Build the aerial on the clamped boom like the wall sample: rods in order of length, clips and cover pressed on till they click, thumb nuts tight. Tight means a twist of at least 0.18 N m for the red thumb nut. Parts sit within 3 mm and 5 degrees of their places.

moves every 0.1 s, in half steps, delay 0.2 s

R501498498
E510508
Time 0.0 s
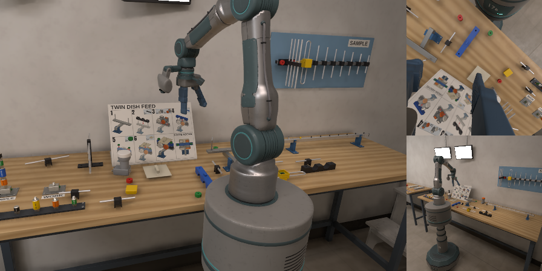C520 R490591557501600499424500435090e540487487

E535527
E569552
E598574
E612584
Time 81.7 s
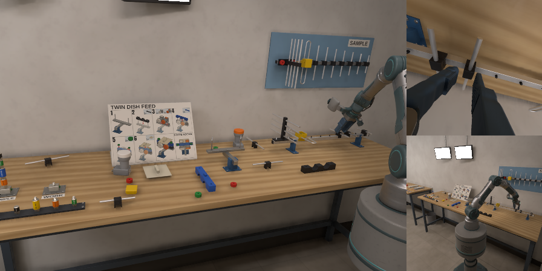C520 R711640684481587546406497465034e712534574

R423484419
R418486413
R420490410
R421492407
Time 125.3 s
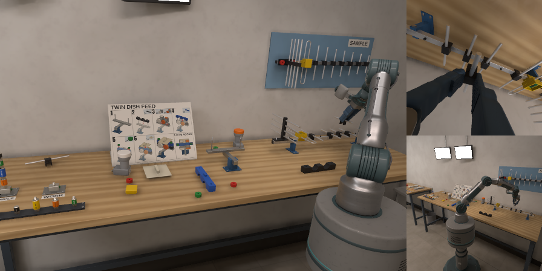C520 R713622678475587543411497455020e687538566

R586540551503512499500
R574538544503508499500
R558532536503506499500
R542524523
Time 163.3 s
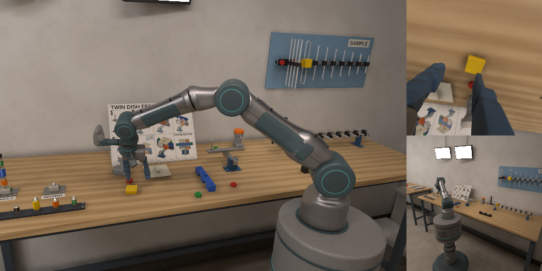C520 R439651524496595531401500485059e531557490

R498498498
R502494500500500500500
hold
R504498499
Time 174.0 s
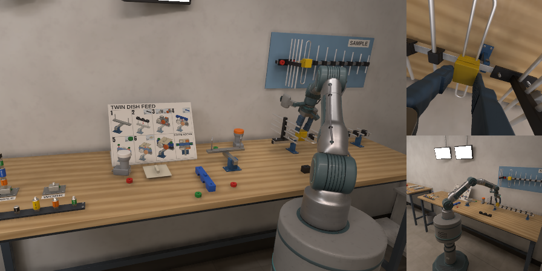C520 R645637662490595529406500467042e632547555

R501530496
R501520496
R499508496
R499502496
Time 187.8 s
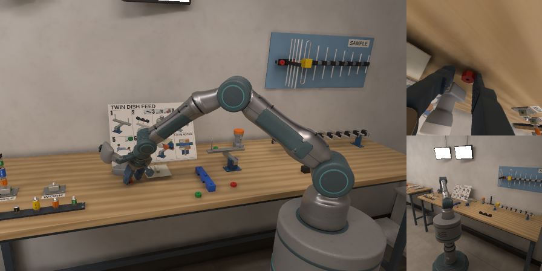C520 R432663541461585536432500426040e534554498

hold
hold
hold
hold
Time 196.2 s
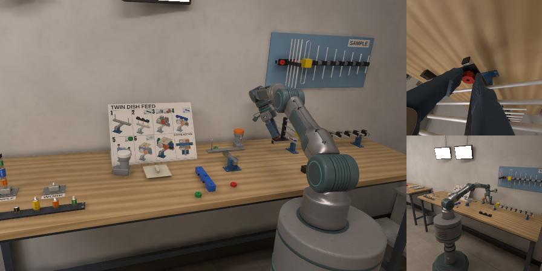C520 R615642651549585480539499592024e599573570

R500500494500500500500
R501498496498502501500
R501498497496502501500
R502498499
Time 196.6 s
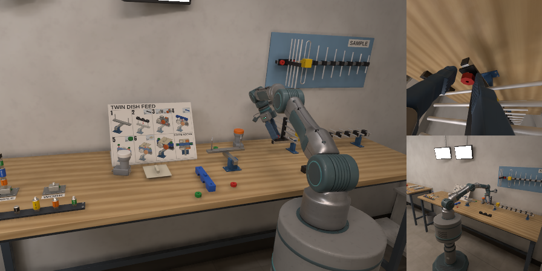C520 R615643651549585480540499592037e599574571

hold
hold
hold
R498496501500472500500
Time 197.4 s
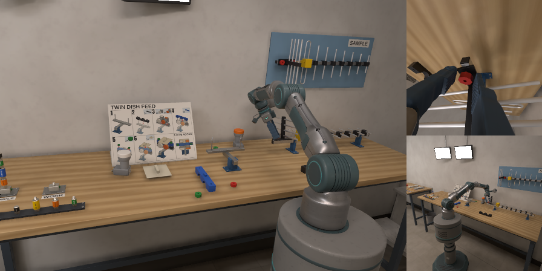C520 R615643653553585492513501599037e598568568

R483496493500390500500
R487496489499390502500
R491496485499396502500
R495496487500424503500
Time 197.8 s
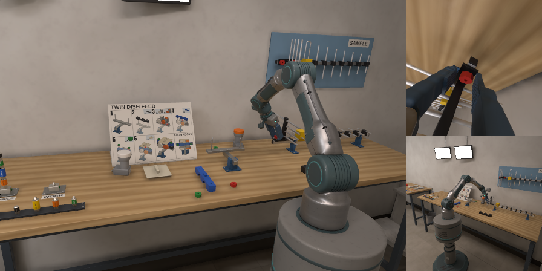C520 R611643652543584532438502578037e599544552

R499496491501460502485
R503498496501504502500
R504498500499542503500
R508498503498576501500
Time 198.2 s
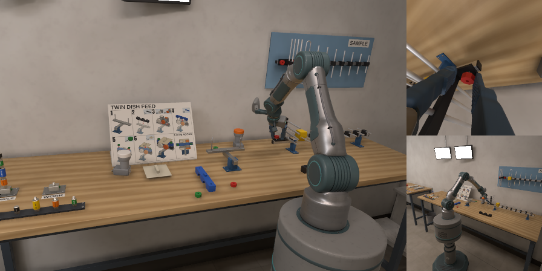C520 R611643650523584548409501542037e606533542

R513498506500600500500
R517498504503612500500
R517498500503614500500
R516498494501608498500
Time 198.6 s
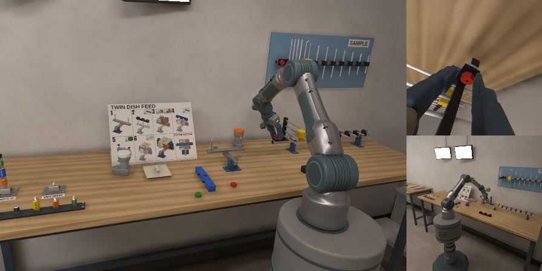C520 R612643652546585525451501587037e600542550

R514498492502596498500
R512498494502576498500
R509498494502546498495
R506498498503508497510
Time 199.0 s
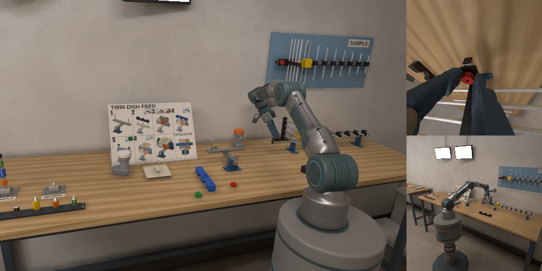C520 R615643651551585485526501597026e598566567

R500498504504468498500
R495498508502436499500
R489498505500414500500
R484496500500402500500
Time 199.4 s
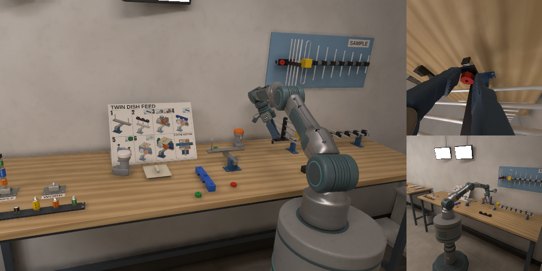C520 R615643652552585488522500598036e598570569

R482492493500392500500
R484494490500388502500
R487496485499392502500
R492496487500404503500
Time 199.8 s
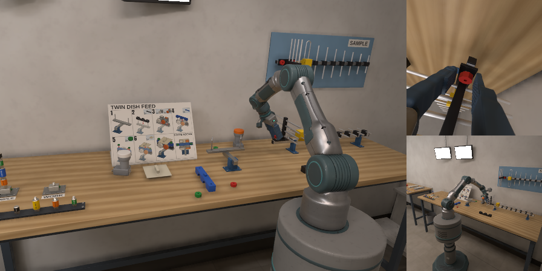C520 R612643652547584527448501586036e599547554

R496496490501438501500
R501496494501476502485
R505496497498520501500
R507496501498558501500
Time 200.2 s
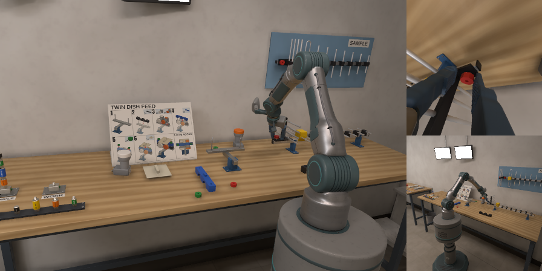C520 R610643650523584549409501542036e606534542

R511498503498588501500
R514498502500608500500
R517498502503616500500
R517498499503614499500
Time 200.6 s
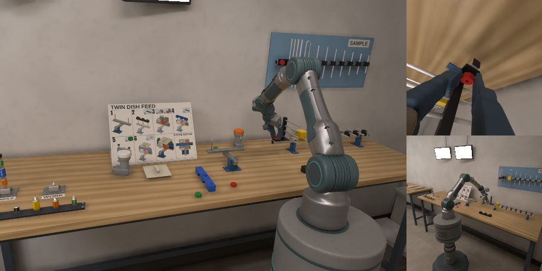C520 R612643651542585531439501579027e602539547

R518498495504604499500
R517498493504592498500
R513500493504564498500
R511500493503532497510
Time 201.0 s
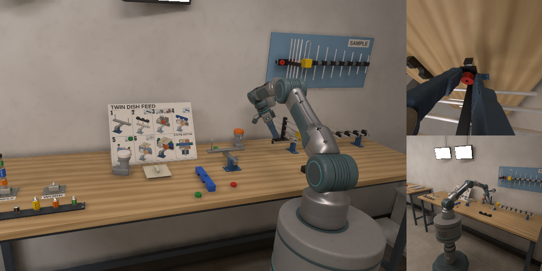C520 R614643652551585490517502599026e598562565

R506500498503492497500
R501500504501456497500
R489496506502428499500
R484496504502410500500
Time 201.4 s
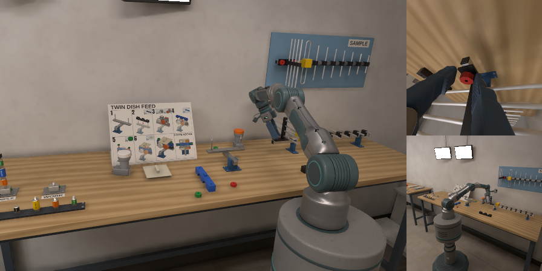C520 R616643652551585484529501596036e599573570

R482494497500396500500
R483494492500388500500
R485498489501390503500
R489498487501394503500
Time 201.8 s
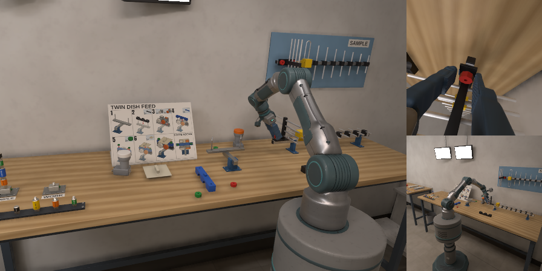C520 R613643652550584520460501592036e598550557

R495498488499416501500
R500496490500452500500
R503498496501496502485
R506498499499536503500
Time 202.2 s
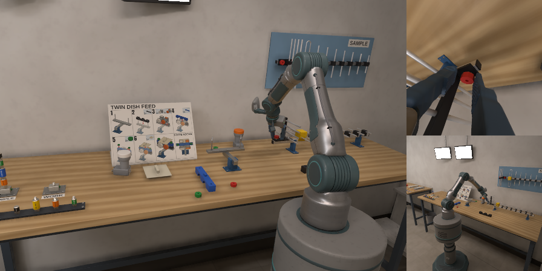C520 R610643650524585548410501544036e605534543

R510498502498570501500
R514500504500598500500
R517500505501614502500
R519500502502618501500
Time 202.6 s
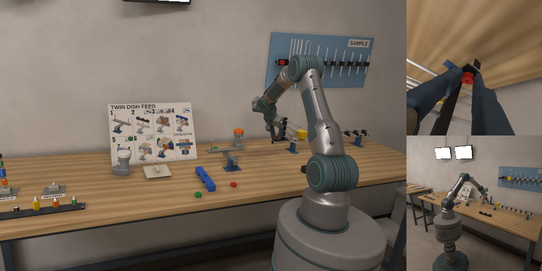C520 R611643651538585537429501571025e603537545

R519500498503610499500
R519500496504598499500
R518500494504582498500
R515500493504554497500
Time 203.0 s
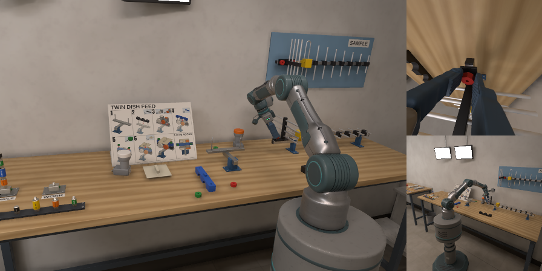C520 R614643652552585495506502600025e598558562

R510500493503526497511
hold
hold
hold
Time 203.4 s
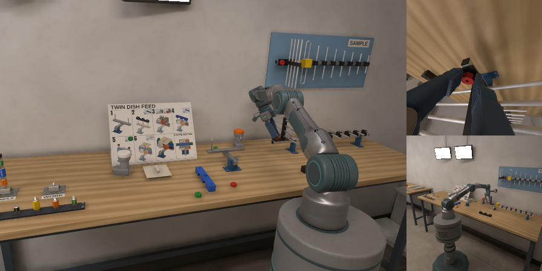C520 R615642651548585479540500592025e599575571

R501500497
hold
R502498499
hold
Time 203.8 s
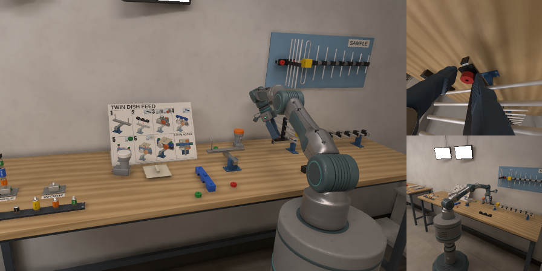C520 R616643651549585479539500592036e599575571

hold
hold
R496498500500480500500
R491498504498454501500
R485496501500430500500
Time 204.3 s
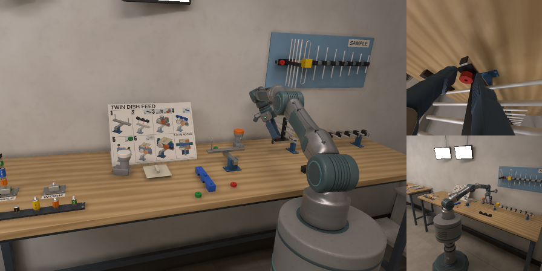C520 R616643652549585479539500592036e599576572

R485496499500412500500
R483494496500404502500
R486494495502404502500
R488496491501408502500
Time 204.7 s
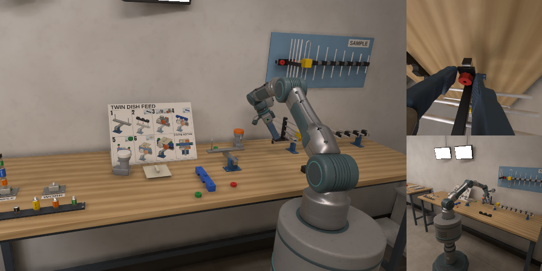C520 R614643653554584503491501600036e597558562

R490496489501418503500
R495496489500446503500
R499498493500478500486
R502500499500512500500
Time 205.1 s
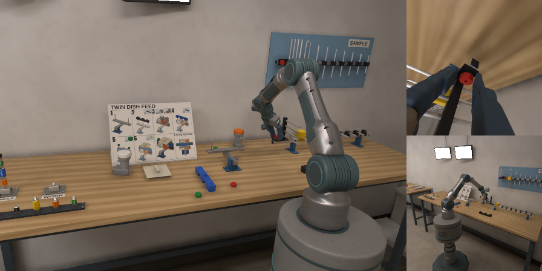C520 R611643651538585537430501571036e602539547

R506498501498544501500
R508498500499572501500
R510496501501590501500
R512498500503596499500
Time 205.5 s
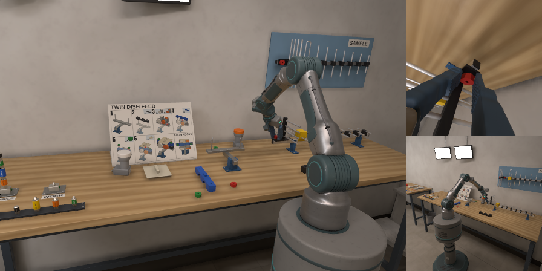C520 R612643651540585534433501574026e601540548

R513498499503596499495
R513498495502592498500
R512498494502582498500
R509498494502556500500
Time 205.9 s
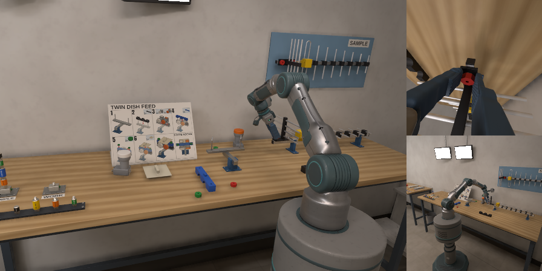C520 R614643652553585500497502600026e598558562

R505498496502524499511
R501498502502484499500
R496498506502450499500
R491498505502424499500
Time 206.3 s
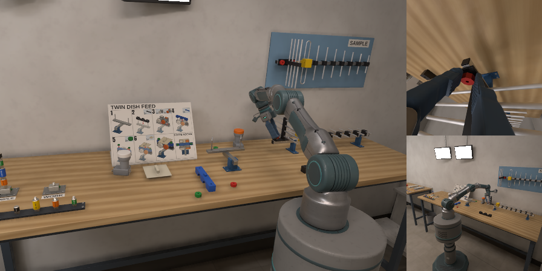C520 R615643651548585479538501592025e599576572

R486494501502410500500
R484492495502398500500
R483494492500390502500
R485496489499390502500
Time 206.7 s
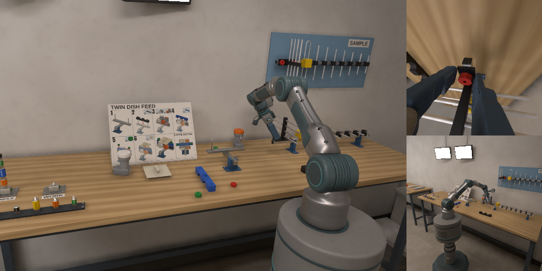C520 R614644653553585505488501599036e597556561

R490496482499396502500
R496496476496422501500
R503496472494458499485
R503496494497500499500
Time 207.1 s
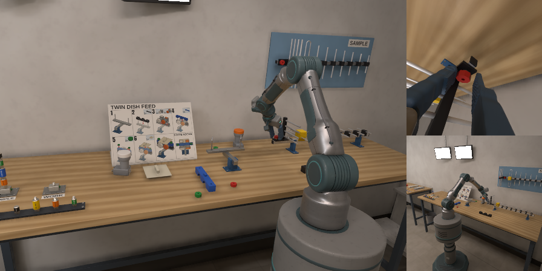C520 R610643653531584545419499558037e603536545

R505502502496538502500
R507502505498572501500
R511502507500600500500
R515502505501614502500
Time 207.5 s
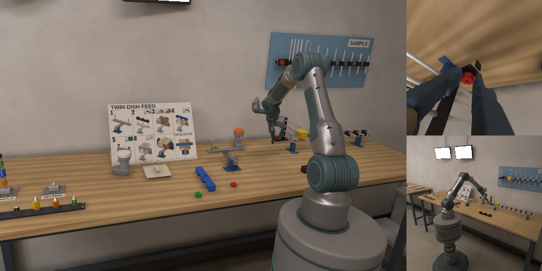C520 R611643650529585544415501553026e604535543

R518502503502616501495
R518502499503610499500
R517502495505598497500
R516502493506580498500
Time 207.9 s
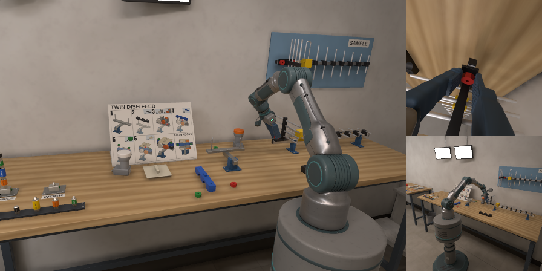C520 R613643652551585508480503598026e598553559

R513504493505550497500
R509504495503514497511
R504504500503474497500
R500504504504442498500
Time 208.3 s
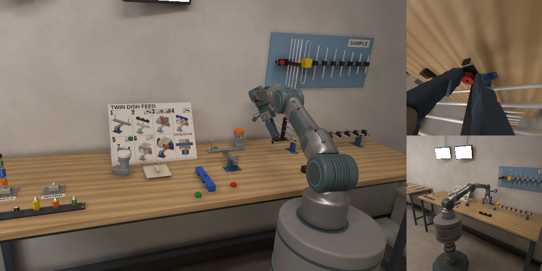C520 R615642652548585479537502593025e599575571

R489496504502420499500
R484494501502406500500
R484494496502396500500
R485494491502390502500
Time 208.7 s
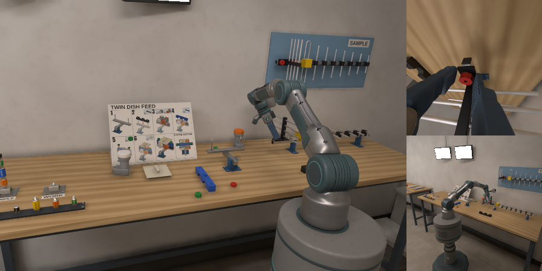C520 R614644652553585498501502600036e598561564

R486496486501390503500
R491496479499400502500
R498496473494432500500
R503496477495470499485
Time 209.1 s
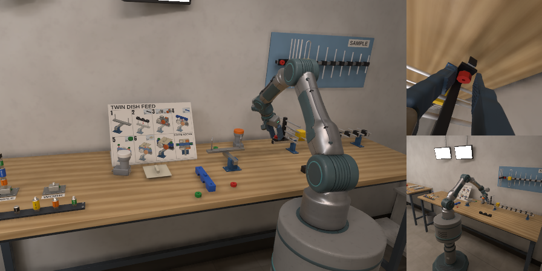C520 R611643653537584540427499569036e602539547

R504498498496512502500
R506502504496550502500
R510502506498582501500
R513502505502604499500
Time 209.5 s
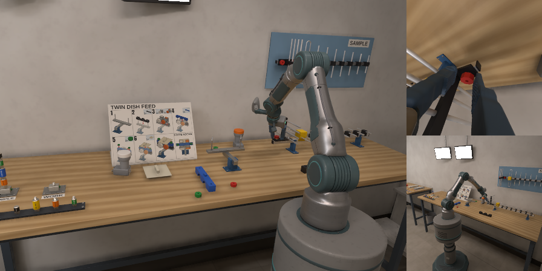C520 R610643650525585547411500547036e605534542

R516502504503614500500
R518502502503616499500
R520502496504606499500
R519502494504594498500
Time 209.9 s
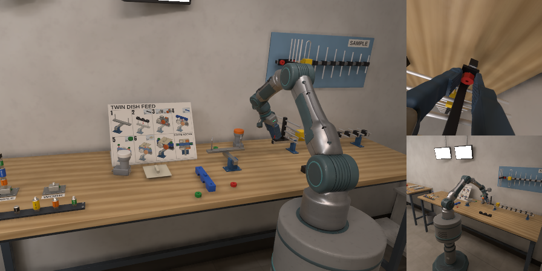C520 R612643651550585517465502594026e598548555

R517502492504570498500
R512504493503540497511
R510504492503518497500
hold
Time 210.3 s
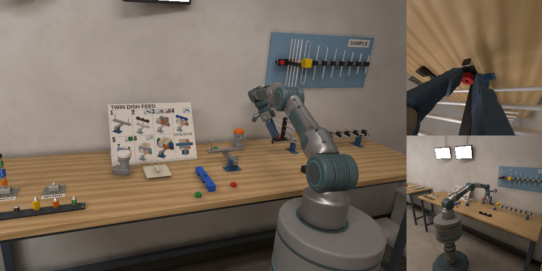C520 R614643652549585481533502594025e599573571

hold
hold
R501498497
R504498498
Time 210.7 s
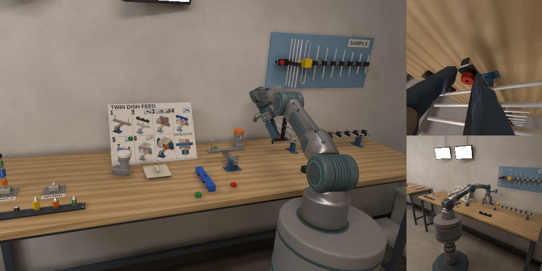C520 R615643651548585478540501591036e599577572

hold
R504498498
hold
R501498497
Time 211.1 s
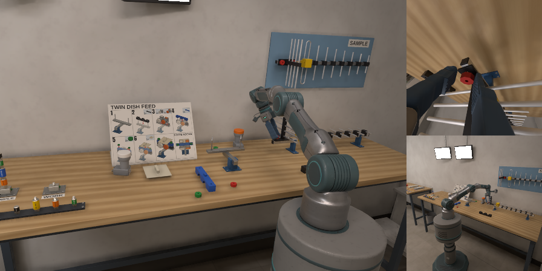C520 R616643651548585478540501592036e599577572

hold
hold
hold
hold
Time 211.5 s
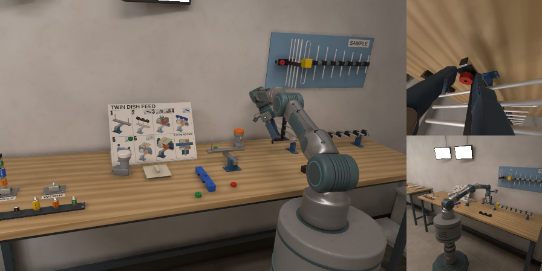C520 R616643652548585478540501591036e599578572

hold
R497496499502474499500
R494496501502444499500
R487494498502420499500
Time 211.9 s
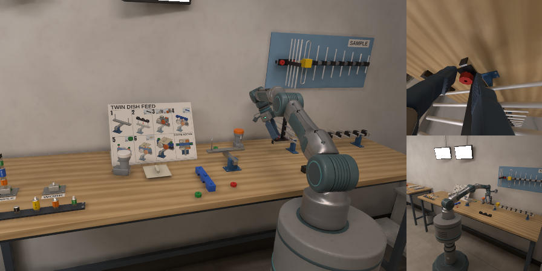C520 R616644652549585479538501592036e599578572

R485494499500406500500
R484494497500396500500
R483496493500390502500
R485496488499390502500
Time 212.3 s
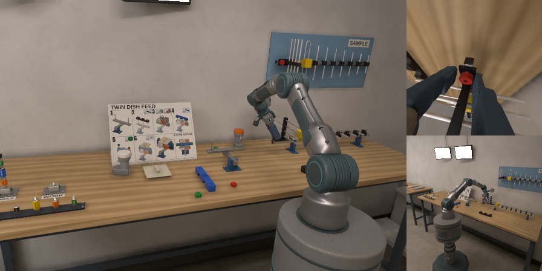C520 R613643653552584512476501597036e597555560

R490496479499396502500
R496496473497426500500
R503496475494462499486
R503498496496504500500
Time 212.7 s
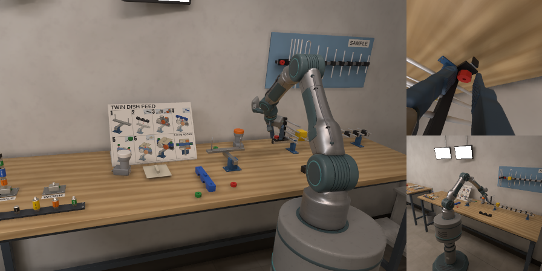C520 R610643651527584547414500551036e604536544

R506500504496542502500
R510500506499578503500
R513500506501602502500
R517500504503614500500
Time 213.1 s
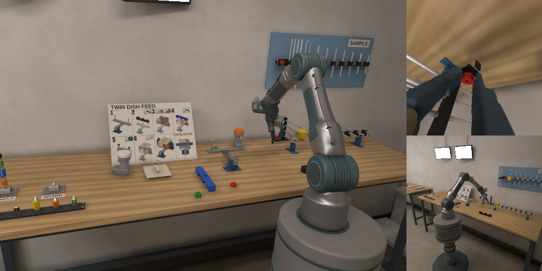C520 R611643650532585542420501560026e604535543

R519500501503618500495
R520502498503610499500
R521502495504596499500
R518502491504576498500
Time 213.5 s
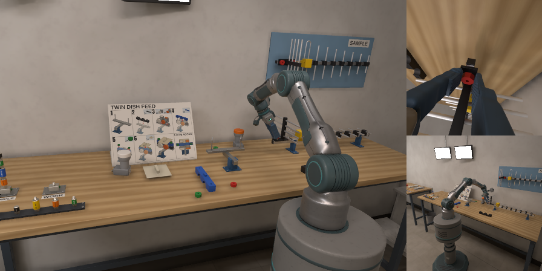C520 R613643652552585502492502600025e598553559

R514502491503548497500
R511502494503510497511
R506502500501470497500
R501502504501438497500
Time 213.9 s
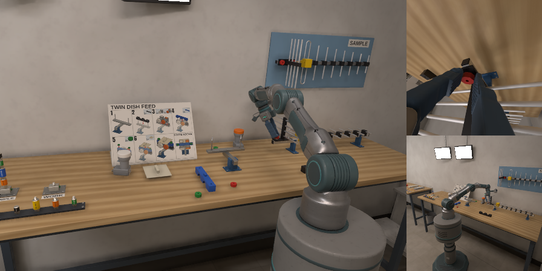C520 R614642652548585479538501593025e599575571

R497502503501416498500
R486496500502402500500
R480494496502392500500
R482494490500388500500
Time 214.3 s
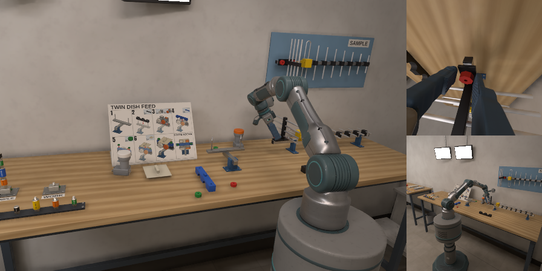C520 R614643653553584505488501599036e598559563

R485496484499392502500
R490494474496406502500
R499494470494440499500
R503496477495478498486
